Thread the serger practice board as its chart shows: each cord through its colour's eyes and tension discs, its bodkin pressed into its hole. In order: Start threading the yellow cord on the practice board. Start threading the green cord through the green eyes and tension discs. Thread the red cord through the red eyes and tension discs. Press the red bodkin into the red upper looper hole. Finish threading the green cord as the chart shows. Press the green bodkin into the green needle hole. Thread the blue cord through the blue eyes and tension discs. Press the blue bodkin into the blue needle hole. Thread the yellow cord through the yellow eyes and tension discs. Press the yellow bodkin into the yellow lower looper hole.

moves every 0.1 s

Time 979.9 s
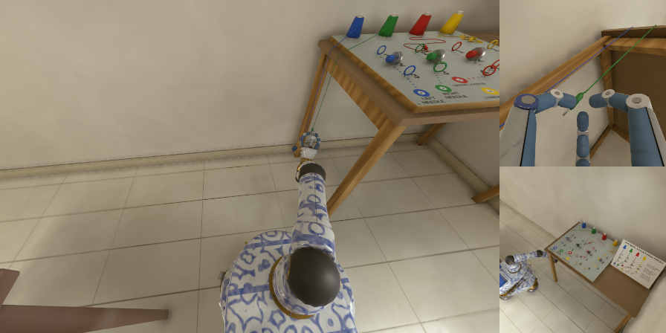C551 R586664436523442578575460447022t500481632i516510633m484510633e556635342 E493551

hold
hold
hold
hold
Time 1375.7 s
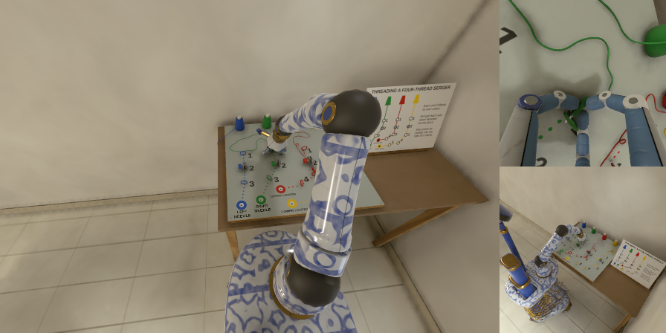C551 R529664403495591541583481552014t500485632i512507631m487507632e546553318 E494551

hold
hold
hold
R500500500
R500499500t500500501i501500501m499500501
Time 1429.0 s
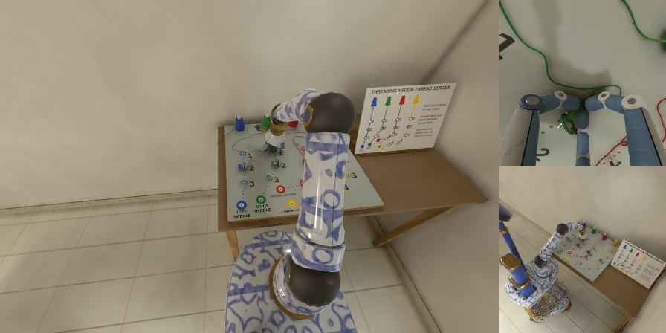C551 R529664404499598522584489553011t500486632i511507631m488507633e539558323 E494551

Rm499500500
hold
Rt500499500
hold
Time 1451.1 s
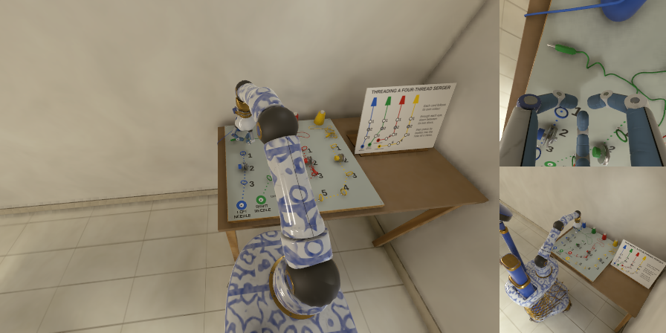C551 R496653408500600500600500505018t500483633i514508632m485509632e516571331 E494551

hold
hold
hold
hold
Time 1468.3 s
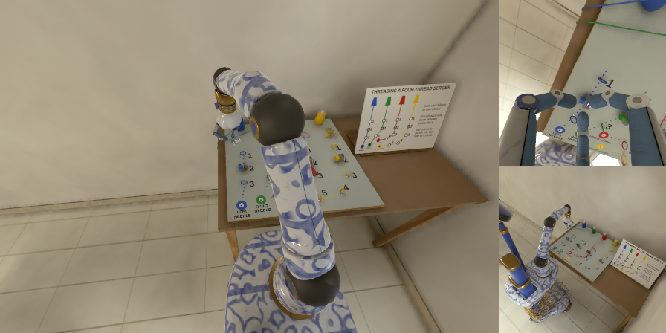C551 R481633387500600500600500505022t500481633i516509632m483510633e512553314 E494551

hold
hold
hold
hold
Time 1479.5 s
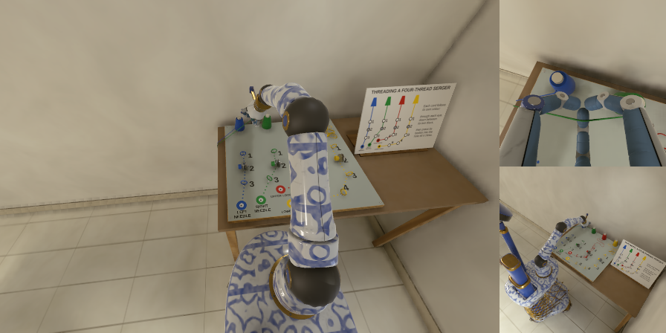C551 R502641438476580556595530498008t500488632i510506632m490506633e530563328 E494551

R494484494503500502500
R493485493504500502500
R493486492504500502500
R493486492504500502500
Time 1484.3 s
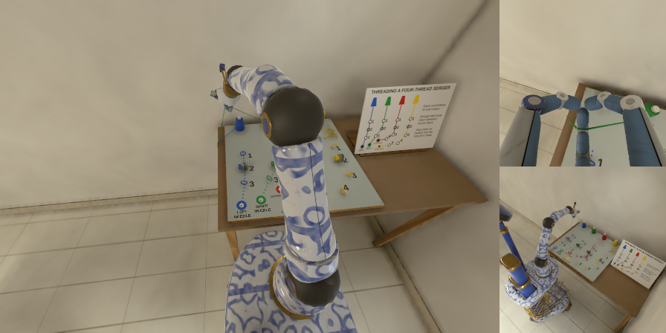C551 R474610424471569566593536502008t500488632i510506632m490506632e516547308 E494551

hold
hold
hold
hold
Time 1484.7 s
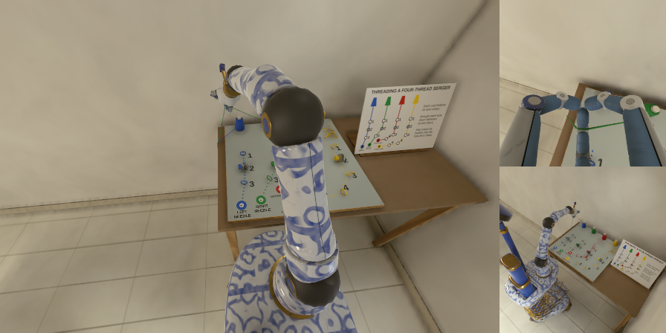C551 R474610424471569566593536502008t500488632i510506632m490506632e516547308 E494551

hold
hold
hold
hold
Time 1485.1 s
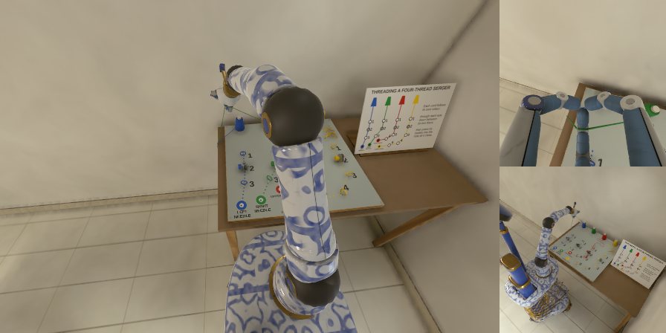C551 R474610424471569566593536502008t500488632i510506632m490506632e516547308 E494551

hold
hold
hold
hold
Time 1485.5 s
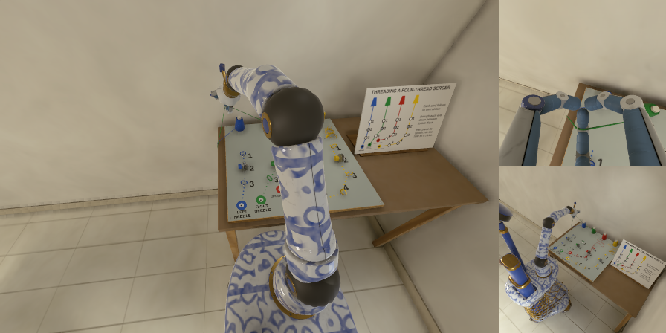C551 R474610424471569566593536502008t500488632i510506632m490506632e516547308 E494551

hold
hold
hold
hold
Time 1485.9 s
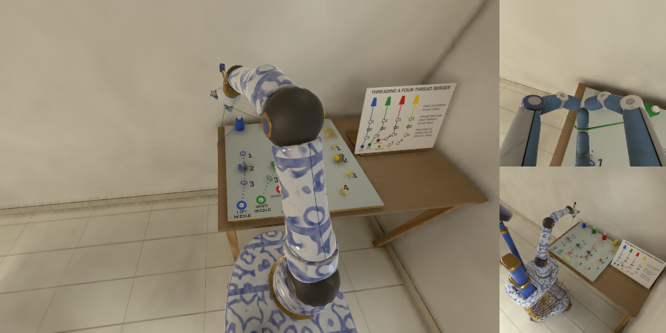C551 R474610424471569566593536502008t500488632i510506632m490506632e516547308 E494551

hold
R495500498
R490501497
R487501496
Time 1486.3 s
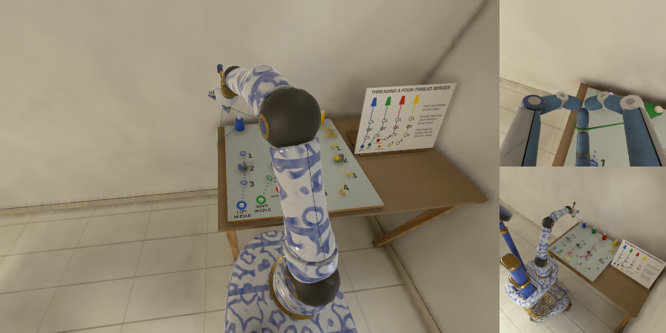C551 R471611423471569566593537502008t500488632i510506632m490506632e515547307 E494551

R486501496m500500501
R485501495
R483500495
R482499495m500499500
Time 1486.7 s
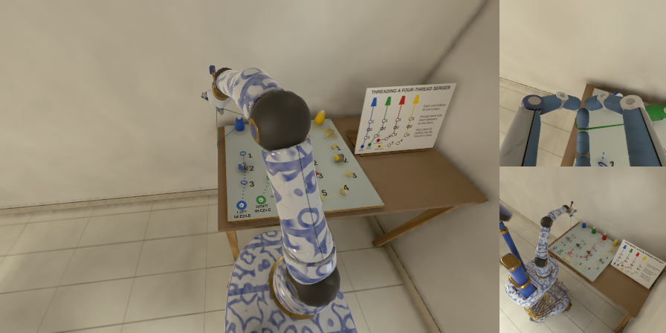C551 R464611421471569566593536502008t500488632i510506632m489507633e511548307 E494551

R482499495
R482498495
R483497495
R484495495m501499499
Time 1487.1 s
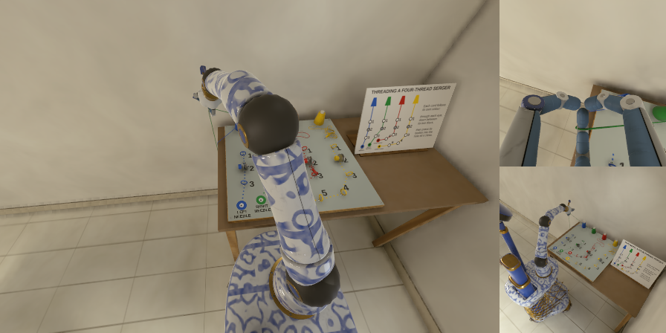C551 R456610419471569566593536502008t500488632i510506632m489506633e507549305 E494551

R484493495
R484491495
R485490496
R486489496
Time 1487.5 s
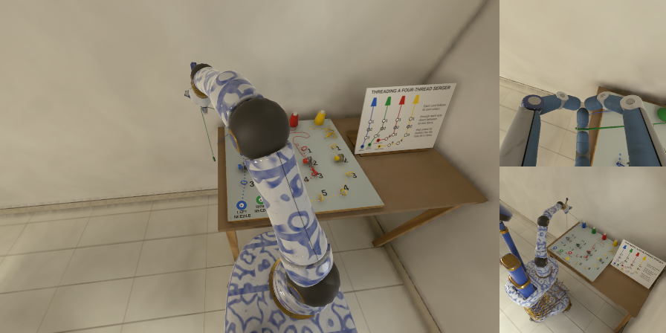C551 R449606417471569566593536502008t500488632i510506632m490506633e503549304 E494551

R487488497e498502500
R488487497e498502501
R490486498
R490485497500499500500
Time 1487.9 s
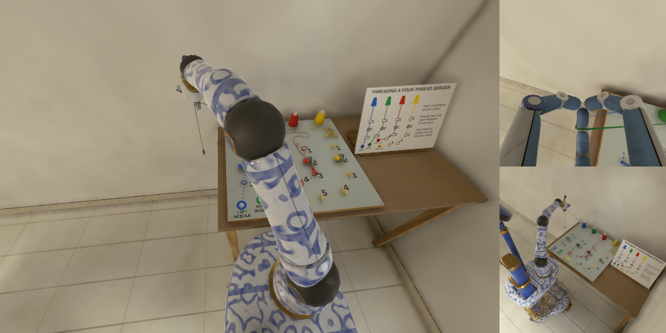C551 R445600416471569566593536502008t500488632i510506632m490506633e502550304 E494551

R492484497
R493483498
R494482499
R496482499
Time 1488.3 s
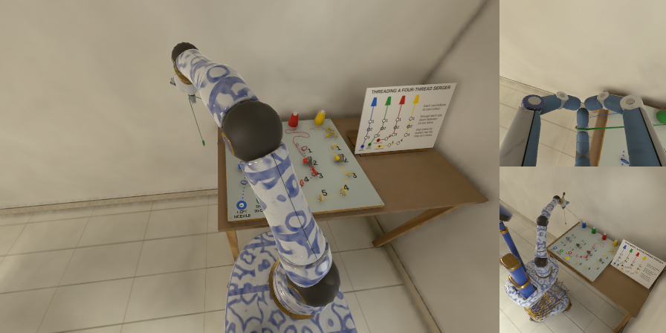C551 R442593416471569566593536503008t500488632i510506632m490506633e501550304 E494551

R498482499
R499481499
R500481500
R500482501
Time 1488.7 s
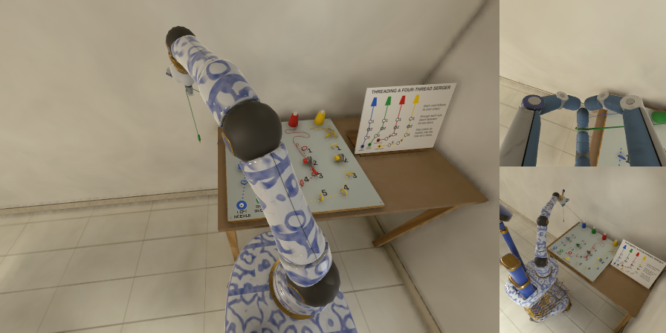C551 R441585416471569566593536503008t500488632i510506632m490506633e500551304 E494551

R500483501
R501484500m499500500
R502484500
R502486500
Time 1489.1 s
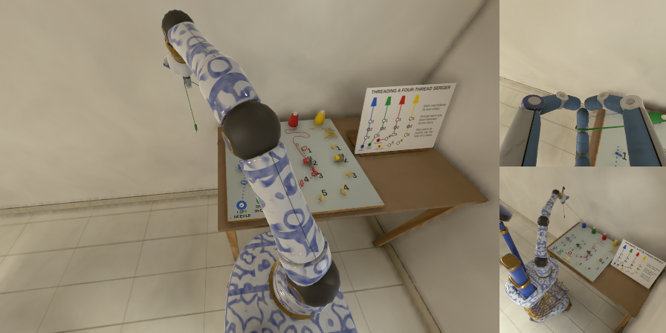C551 R442578416471569566593536503008t500488632i510506632m489506633e500552306 E494551

R501489500
R501493500
hold
Rm501499499
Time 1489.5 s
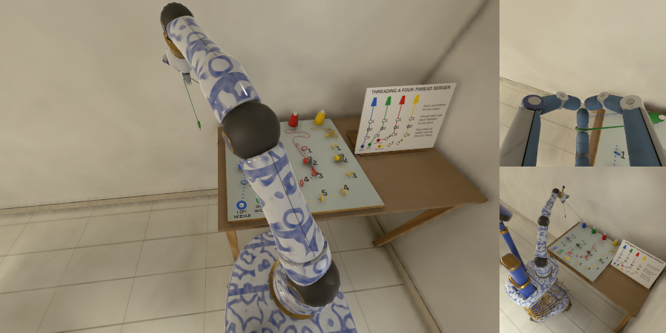C551 R442575416471569566593536503009t500488632i510506632m489506633e500552307 E494551

hold
hold
hold
hold
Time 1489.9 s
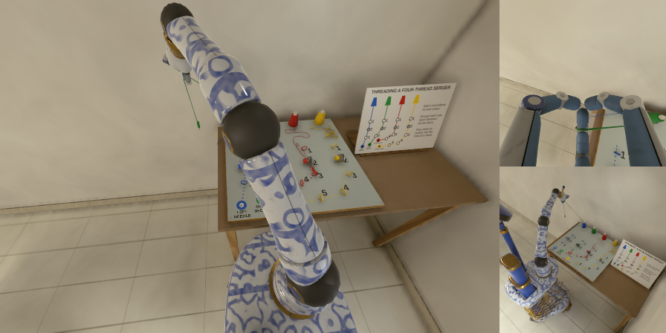C551 R442575416471569566593536503008t500488632i510506632m489506632e500552307 E494551

Rm501500500
hold
hold
hold
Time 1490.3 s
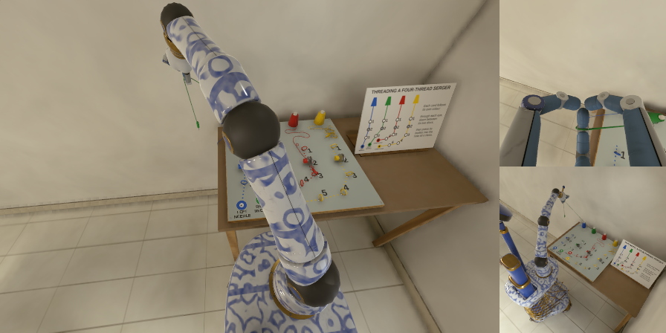C551 R442575416471569566593536503008t500488632i510506632m490506632e500552307 E494551

hold
hold
Rm500499500
Rm500499501
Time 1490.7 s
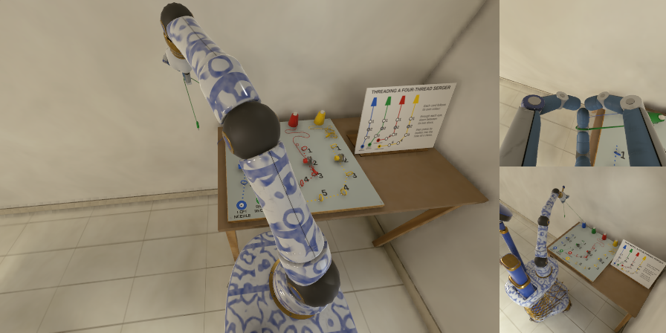C551 R442575416471569566593536503008t500488632i510506632m490506632e500552307 E494551

hold
hold
Rm500499500
hold
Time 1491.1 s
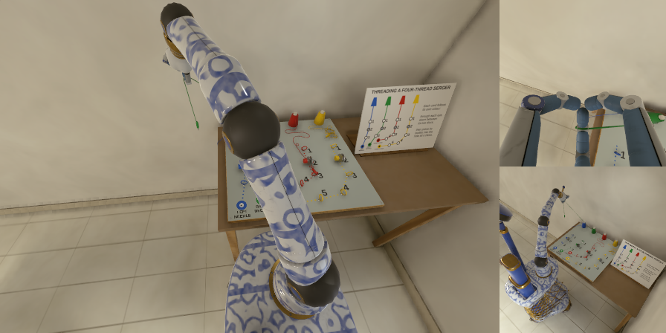C551 R442575416471569566593536503008t500488632i510506632m490506633e500552307 E494551

hold
R502500500m500500499
R505501500
R508501500
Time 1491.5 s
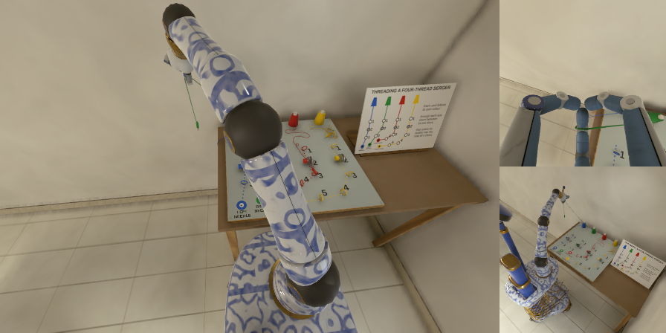C551 R443576416471569566593536503008t500488632i510506632m490505633e501552306 E494551

R510502500
R512503500
R514504500
R517505500
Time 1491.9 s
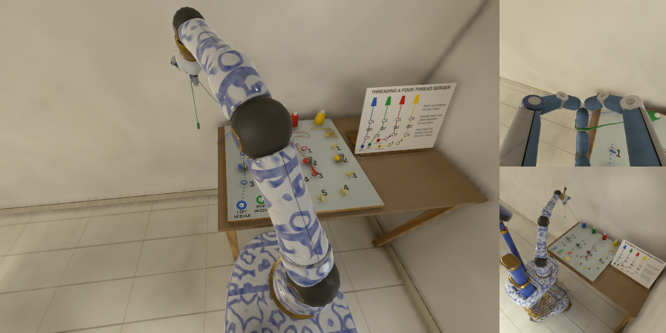C551 R449577416471569566593537503008t500488632i510506632m490505632e504549304 E494551

R520506500
R523506500
R525506500
R526507500
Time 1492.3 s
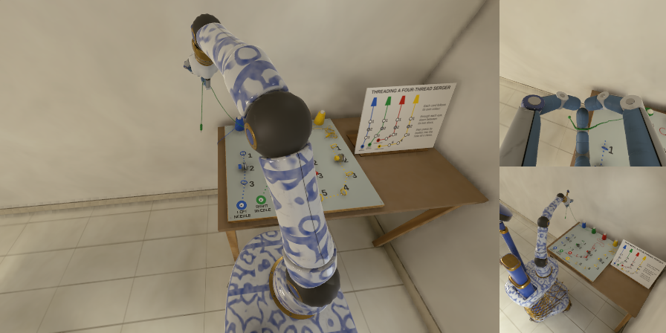C551 R459580416471569566593537503008t500488632i510506632m490505632e510545301 E494551

R526507500
R526507500
R526507500
R526507500
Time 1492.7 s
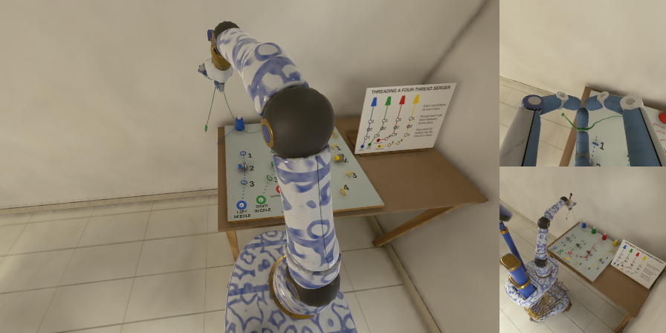C551 R470584415471569566593537503008t500488632i510506632m490505632e515542298 E494551

R525507500
R525507500
R526507500
R526506500
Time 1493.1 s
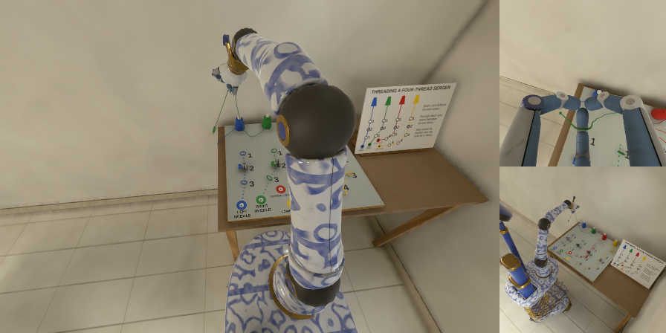C551 R482587415471569566593537503008t500488632i510506632m490505632e520540296 E494551

R525507500
R523507500
R522506500
R519505500
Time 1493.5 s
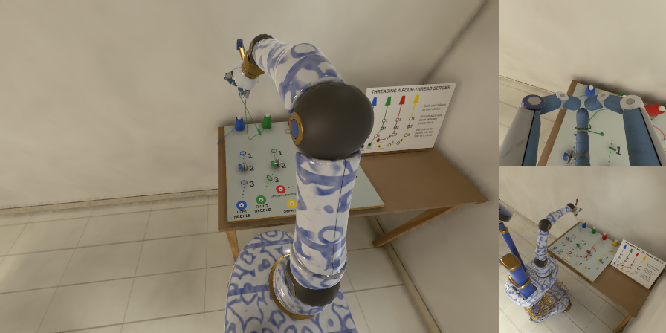C551 R491590415471569566593537503008t500488632i510506632m490505632e525539295 E494551

R516504500
R513504500
R511503500
R508502500
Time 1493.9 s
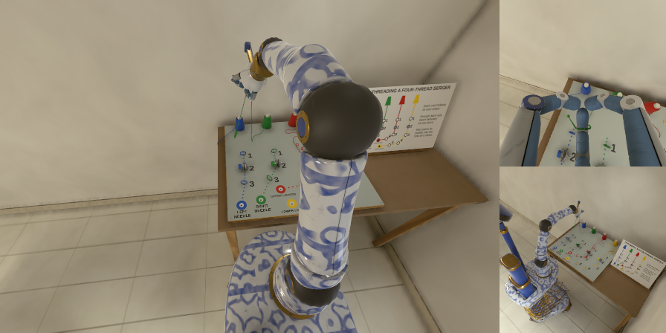C551 R497591415471569566593537503008t500488632i510506632m490505632e527538294 E494551

R505501500
R503500500
hold
hold
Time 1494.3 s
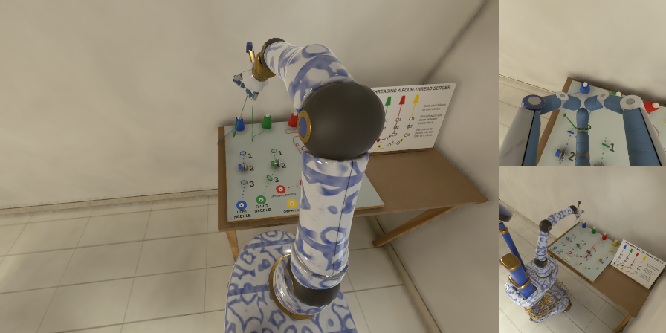C551 R498591415471569566593537503008t500488632i510506632m490505632e527538294 E494551

hold
hold
hold
hold
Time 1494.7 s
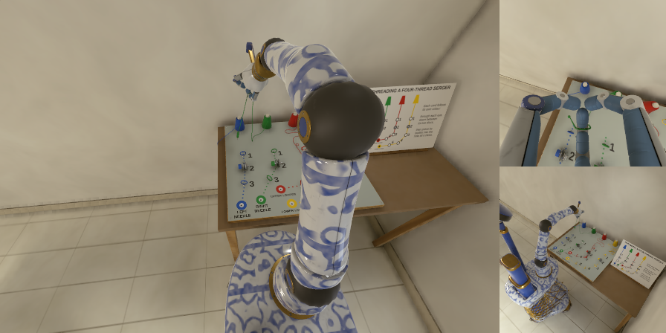C551 R498591415471569566593537503008t500488632i510506632m490505632e527538294 E494551

hold
hold
hold
hold
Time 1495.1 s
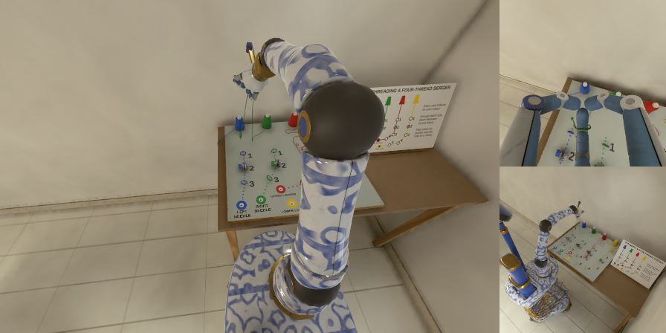C551 R498591415471569566593537503008t500488632i510506632m490505632e527538294 E494551

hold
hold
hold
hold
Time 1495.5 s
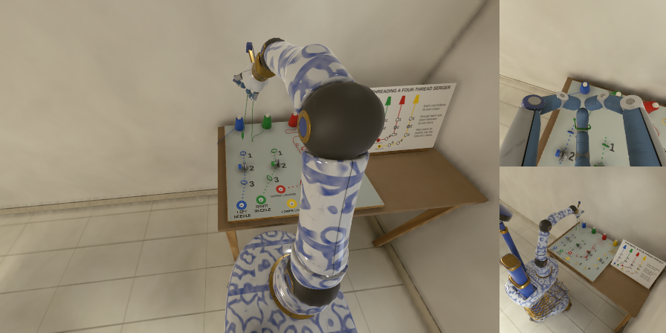C551 R498591415471569566593537503008t500488632i510506632m490505632e527538294 E494551

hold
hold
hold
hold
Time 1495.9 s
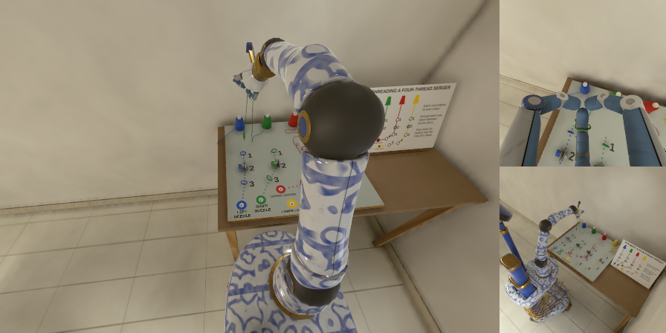C551 R498591415471569566593537503008t500488632i510506632m490505632e527538294 E494551

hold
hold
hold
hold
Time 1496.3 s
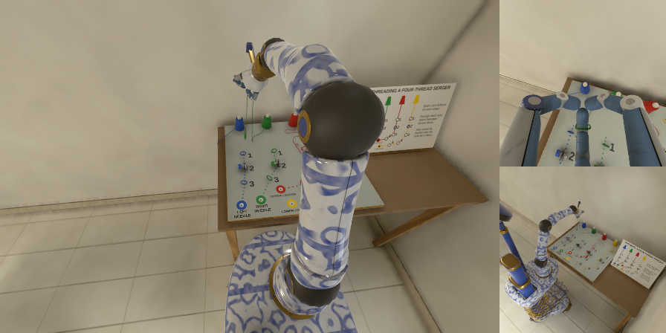C551 R498591415471569566593537503008t500488632i510506632m490505632e527538294 E494551

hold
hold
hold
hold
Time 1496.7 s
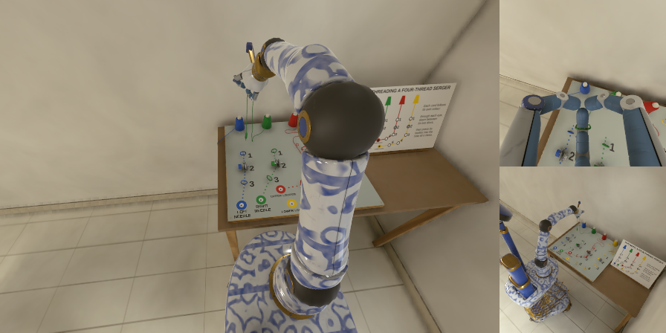C551 R498591415471569566593537503008t500488632i510506632m490505632e527538294 E494551

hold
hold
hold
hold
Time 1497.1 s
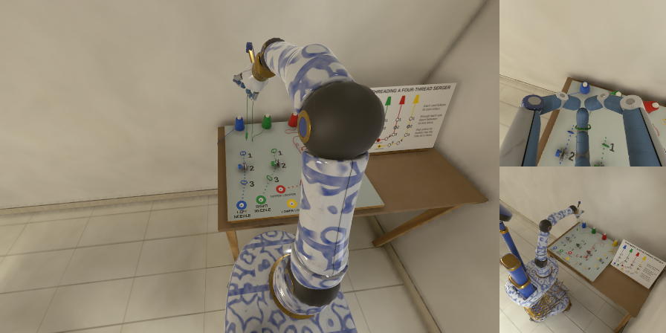C551 R498591415471569566593537503008t500488632i510506632m490505632e527538294 E494551

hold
R500501500
hold
R499502500
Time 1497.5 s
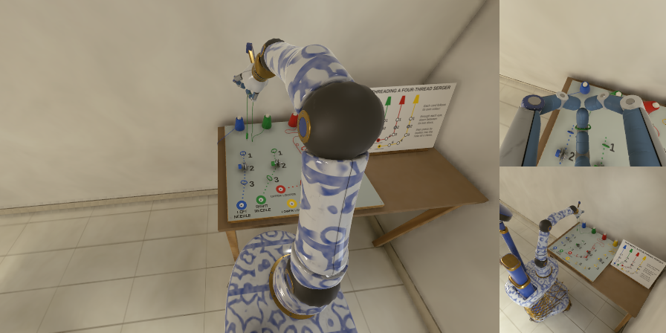C551 R498592415471569566593537503008t500488632i510506632m490505632e527538294 E494551

R498503499
R497504499
R497504499
R497506499
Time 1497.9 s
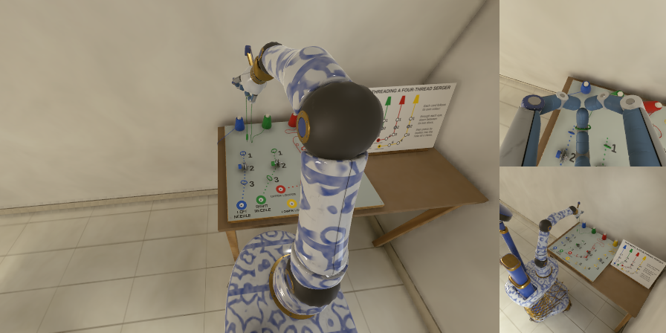C551 R496594415471569566593537503008t500488632i510506632m490505632e527538294 E494551

R496507498
R495507498
R495507498
R495507499
